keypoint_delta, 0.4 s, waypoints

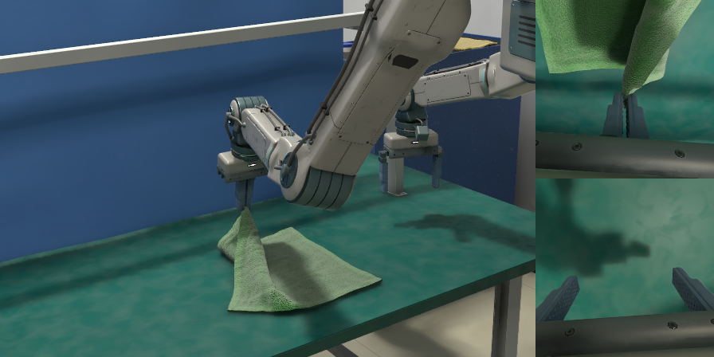R 296 581 1617, 0 100 0, -98 0 -18, 110. L -76 566 1506, -12 97 21, -88 0 -48, 4. Camera 671, -1 32 95, 100 4 0

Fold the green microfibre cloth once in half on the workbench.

R500500500500501500500500500 L575551543495499496503499501
